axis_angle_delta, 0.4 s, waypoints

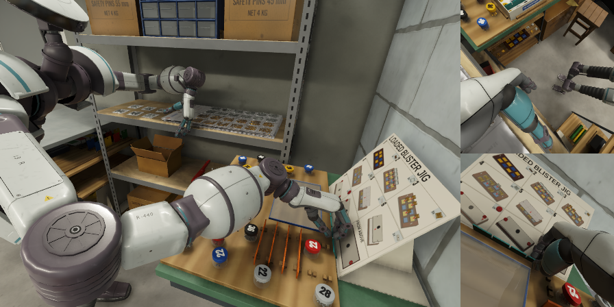R 964 -262 876, 40 -15 -90, 85 -31 43, 1, tips 21 48 153, 34 70 154, 9 70 154. L 383 348 984, -73 14 -67, -51 53 67, 119, tips 21 14 152, 30 -130 154, 6 -130 154. Base. Camera 645 -735 1352, 3 90 -44, 100 -2 4

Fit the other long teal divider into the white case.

right position: 0.2 -0.1 -0.1; rotation: 0.02 1.00 0.00 1.1; gripper: 0.5; thumb: 0.1 -0.3 0.0; index: 0.0 0.2 0.0; middle: 0.0 0.2 0.0
left position: 0.0 0.0 0.0
base: 0.0 0.0 0.0
